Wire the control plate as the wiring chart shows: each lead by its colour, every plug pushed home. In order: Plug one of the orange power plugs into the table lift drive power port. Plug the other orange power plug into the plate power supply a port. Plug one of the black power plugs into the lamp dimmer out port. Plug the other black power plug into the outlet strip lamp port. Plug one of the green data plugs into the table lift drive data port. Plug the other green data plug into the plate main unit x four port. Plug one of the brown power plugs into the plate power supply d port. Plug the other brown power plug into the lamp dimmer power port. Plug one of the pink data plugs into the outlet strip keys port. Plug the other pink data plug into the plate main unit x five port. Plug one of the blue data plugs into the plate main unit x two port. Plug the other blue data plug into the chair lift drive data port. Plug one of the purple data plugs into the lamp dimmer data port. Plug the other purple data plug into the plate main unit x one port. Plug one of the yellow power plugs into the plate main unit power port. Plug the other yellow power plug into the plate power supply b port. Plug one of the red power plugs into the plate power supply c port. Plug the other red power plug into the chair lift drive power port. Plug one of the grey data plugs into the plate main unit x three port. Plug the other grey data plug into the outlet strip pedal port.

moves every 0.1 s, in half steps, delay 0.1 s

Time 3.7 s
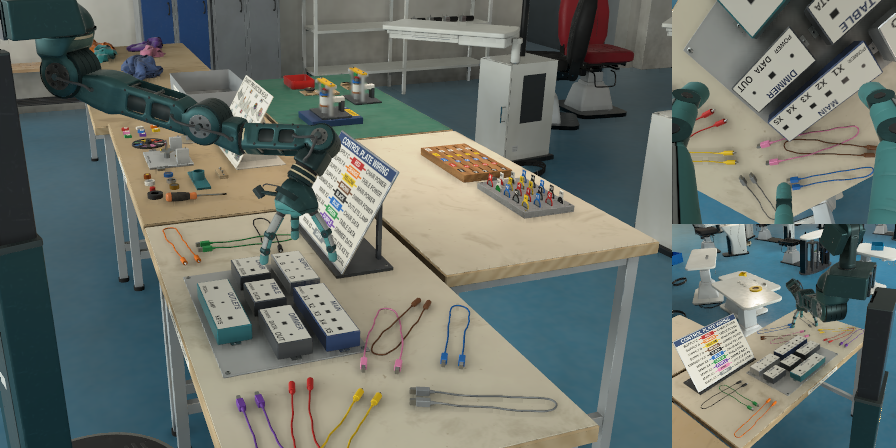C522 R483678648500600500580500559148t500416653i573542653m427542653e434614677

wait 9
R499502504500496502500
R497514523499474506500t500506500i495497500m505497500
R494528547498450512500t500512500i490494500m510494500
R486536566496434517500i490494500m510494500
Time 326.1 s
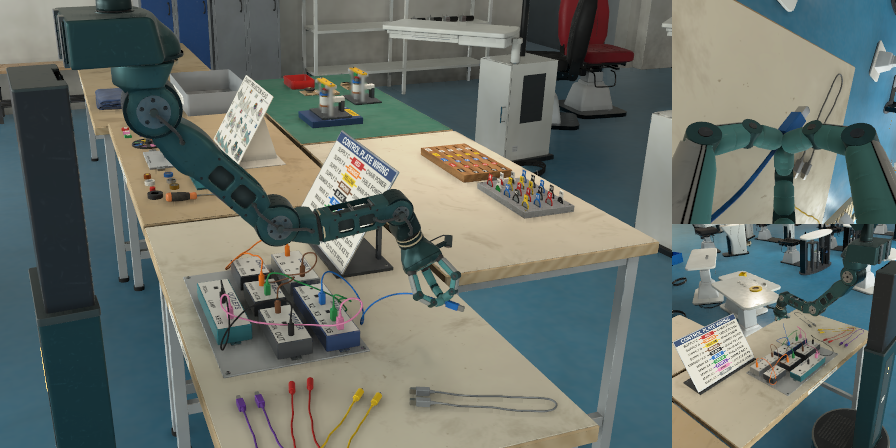C522 R564707640550574455500448414002t500490637i506503634m491505637e473654631

R477508543465426510500t500507495i495497496m509495493
R477508543467426510500t500508495i494497496m510494492
R476510545467426512500t500509494i493496495m511493491
R474508546467426512500
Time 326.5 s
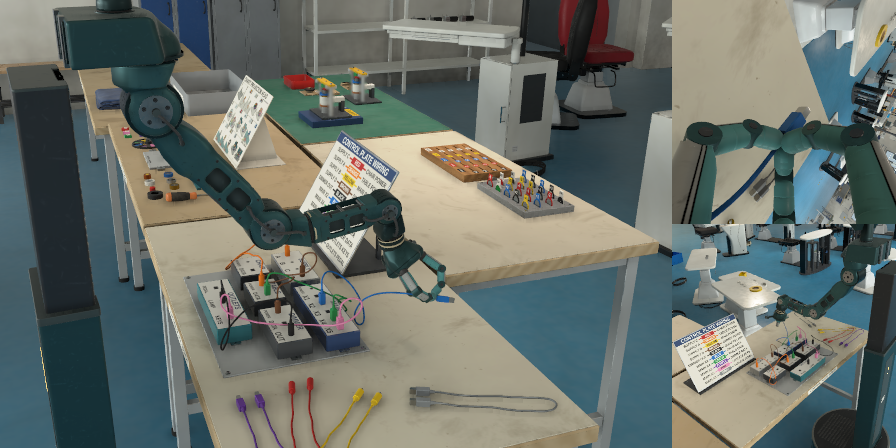C522 R560708650566569469545431443001t500490637i506503634m491505637e468657633

R472510546469426512500
R471508544469424512500
R470506546469424512500
R468506546469426512500
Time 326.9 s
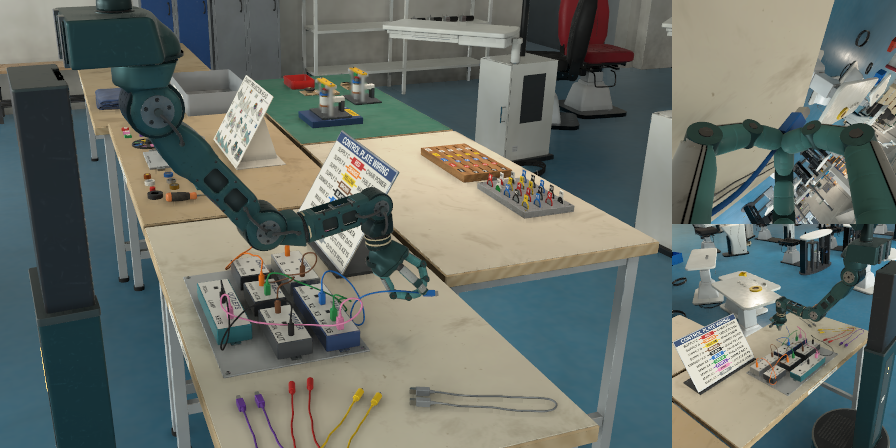C522 R554710660571570492569428492001t500490637i506503634m491505637e465659636

R466506547469426512500
R465506545469424512500
R463506543470424514500
R461504543470426514500
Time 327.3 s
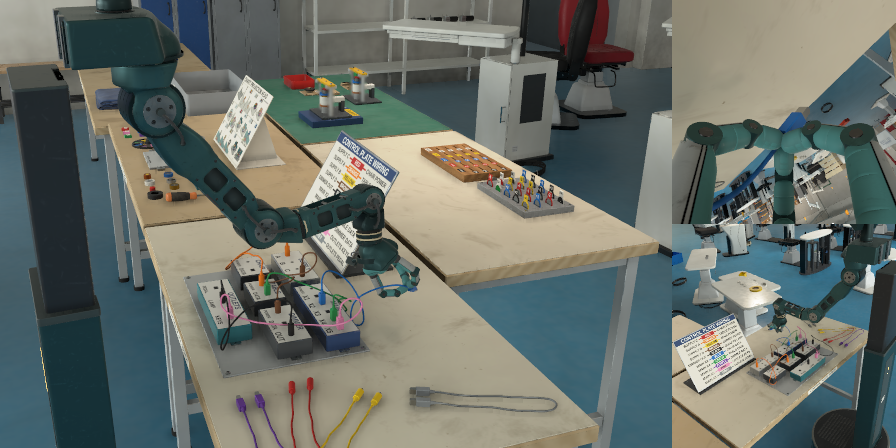C522 R546712670564576513565438545001t500490637i506503634m491505637e463659639

R459502543471426514500
R457502544471424514500
R455502540470424514500
R451502541470426514500
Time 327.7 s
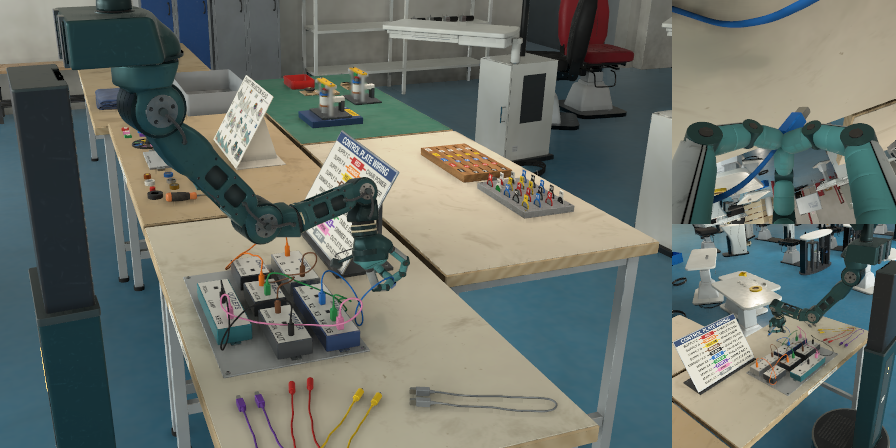C522 R537713679545586525534458584001t500490637i506503634m491505637e462658643

R448502537470426514500
R448502537470424514500
R448504533470424514500
R447504531470426514500
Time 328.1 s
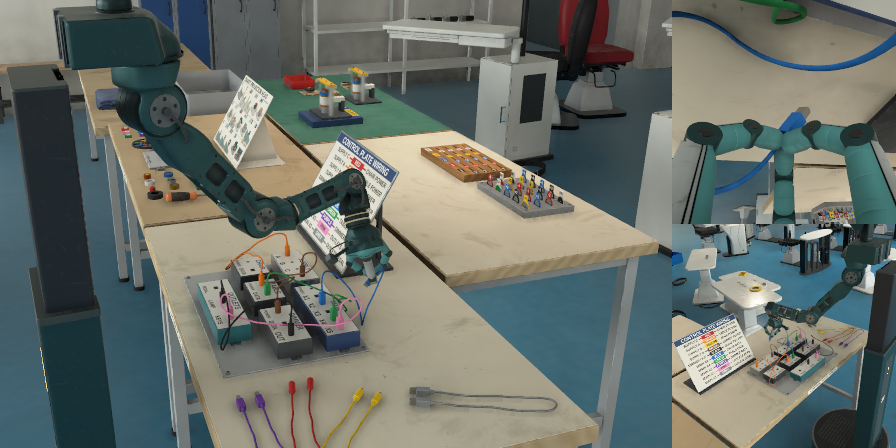C522 R526713687522595523486480597001t500490637i506503634m491505637e460657648

R447504529470426514500
R449504527470426514500t500508495i494497496m511494492
R456508522473434511500t500507495i495497496m510494493
R464510517479444509500t500507496i496498497m509495494
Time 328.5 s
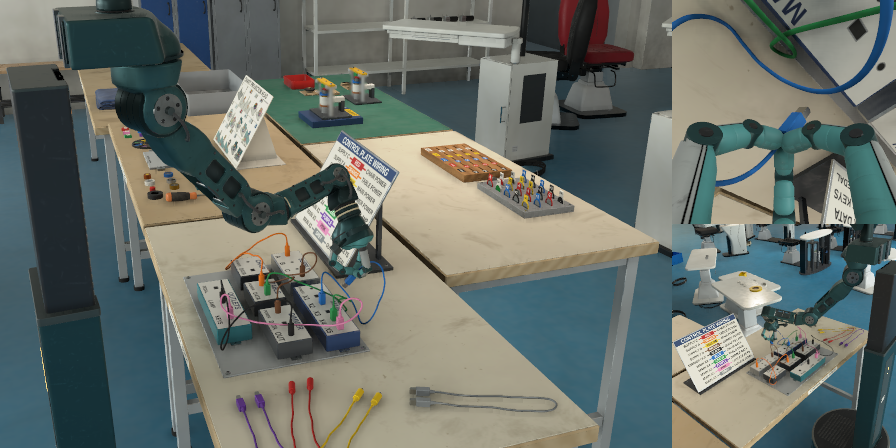C522 R514714692504600508439496579001t500490637i506503634m491505637e456657653

R477520507486466504500
R488526500
R489516495
R487502496
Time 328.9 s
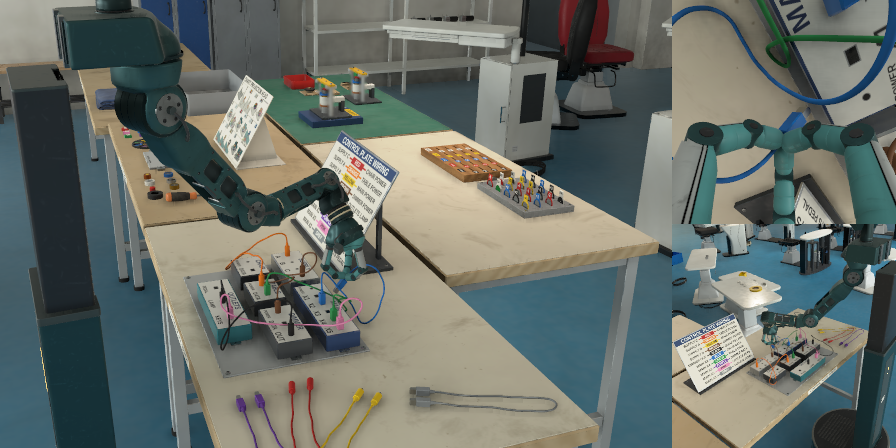C522 R510719693500600499424501565001t500490637i506503634m491505637e453657655

R483488494
R479482493
R477480493
R475484491
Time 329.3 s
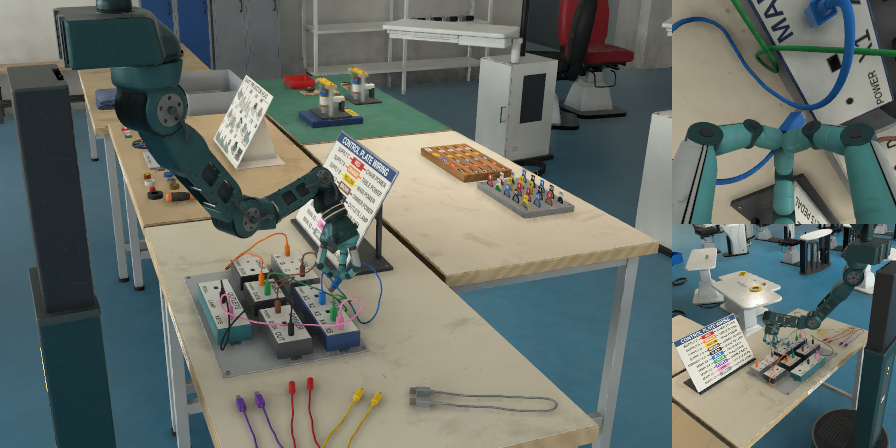C522 R506716692501600500424501565001t500490637i506503635m491505637e451660653

R473488491t500505497i498499499m507496496
R472494489
R477496491m507496495
R481498492
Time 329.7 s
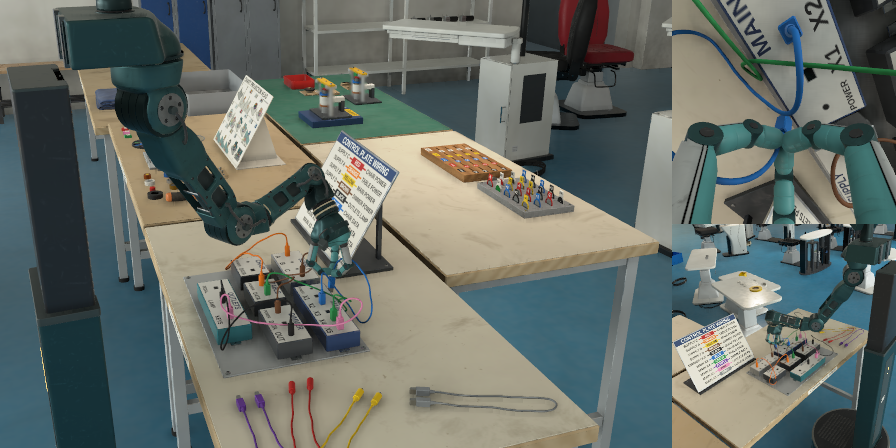C522 R501714690501600500424501565001t500490638i506503635m491505638e447663650

R490492497
R498486500
R502478502500500502500
R502474500
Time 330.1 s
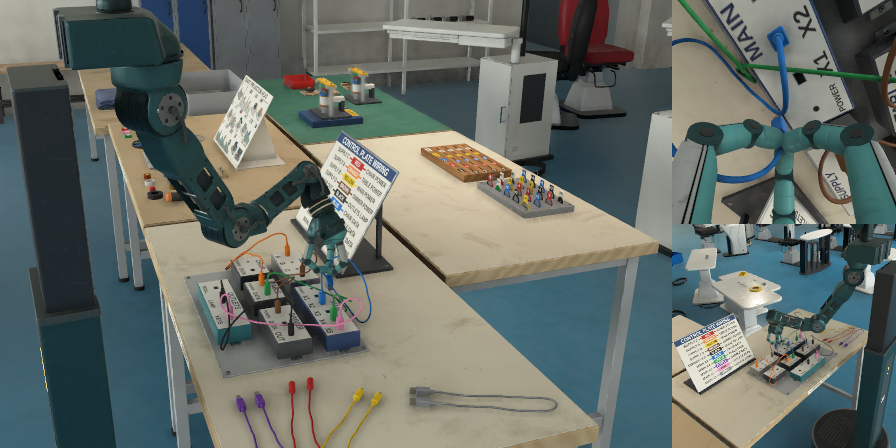C522 R499712690501600500424500565001t500490638i506503635m491505638e445664649

R502482500
R502492500
hold
hold
R498478512502484500500
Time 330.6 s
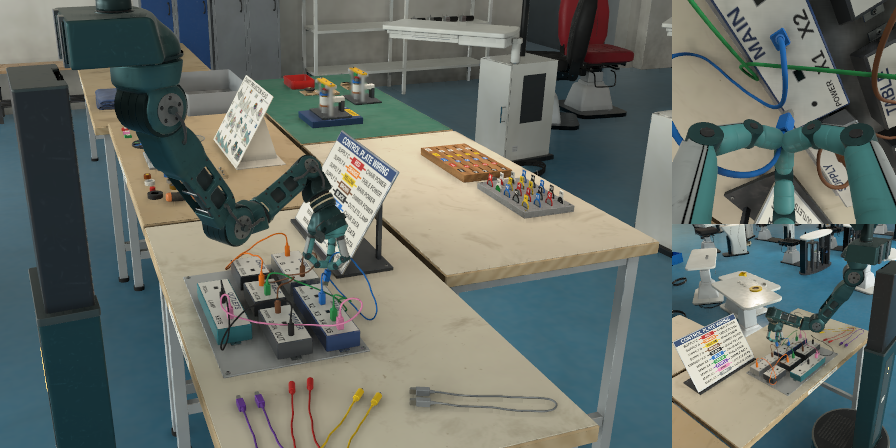C522 R499709690500600500424500565001t500490637i506503635m491505638e446663650

R495454527506468497500
R487432540509454495500
R476424547511442495500
R458422552511432495500
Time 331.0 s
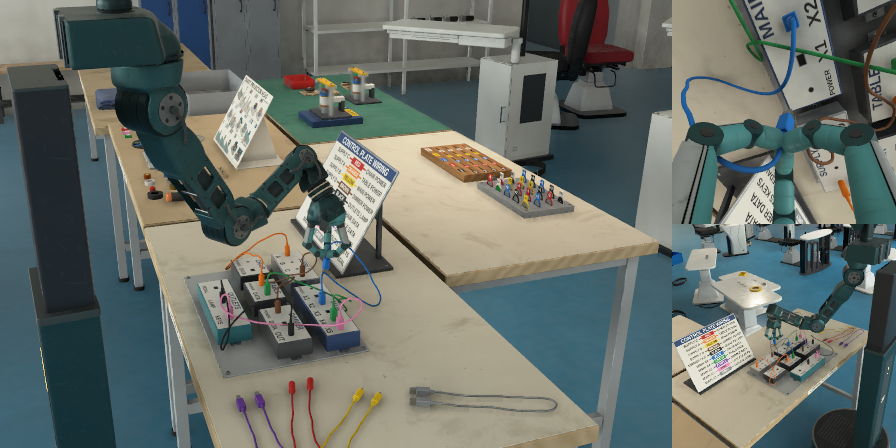C522 R498700695501600504413499549001t500490637i506503635m491505638e445663651

R442432550511428495500
R423452546511426495500
R413474541512426497500
R404500536510426499500
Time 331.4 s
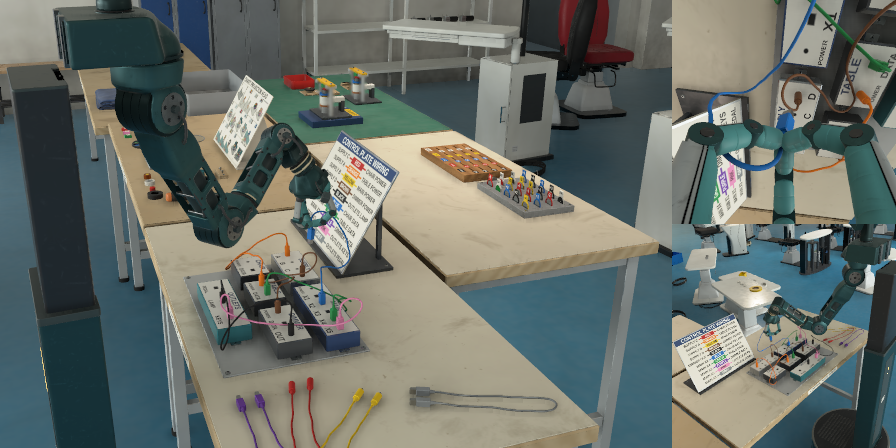C522 R487686705501599513400501500001t500490637i506503635m491505638e440665650

R399524531508426499500
R402550524506430497500
R410568520506434497500
R425572514506446499500
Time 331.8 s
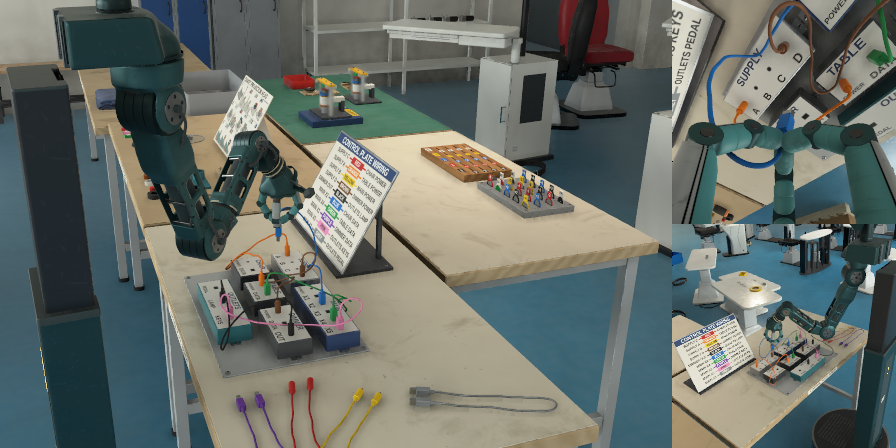C522 R466690712495598517414505449001t500490637i506503635m492505638e431670643

R443566509506458501500
R458556505504468499500
R474544503502478500500
R486532502502490500500
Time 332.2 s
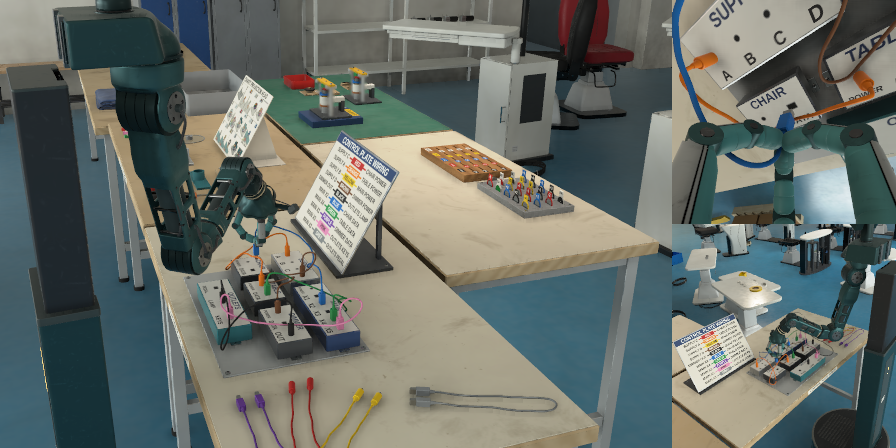C522 R452704714491598518436507424001t500490637i506503635m492505638e425674634

R496524501
R500512500
hold
hold
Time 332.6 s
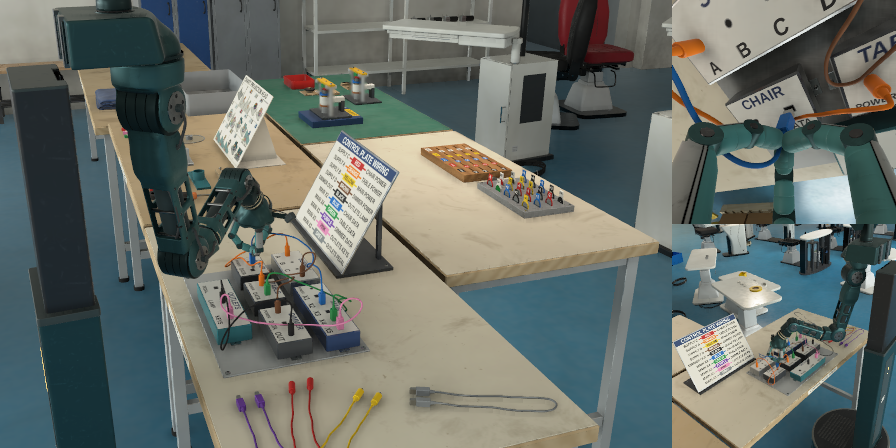C522 R451709715490598518439508421001t500490637i506503635m492505638e424674631

R500506500500498500500
R498510500
R498510500500498502500
R500508500
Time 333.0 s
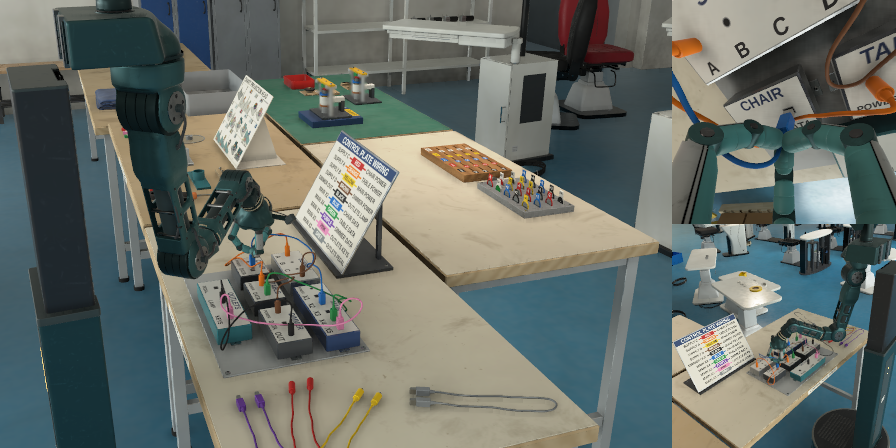C522 R450710715490598518440508421001t500490637i506503635m492505638e424674631

R502508500
R500508500
R500508498
R500508498
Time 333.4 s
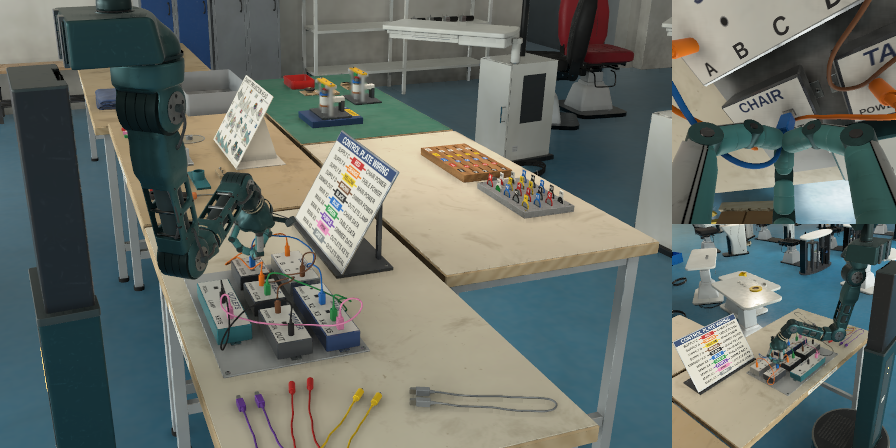C522 R451712715489598518440508420001t500490637i506503635m492505637e424674631

R498508500493500495500
R498510500485502492500
R498510502481502490500
R498510502481502490500
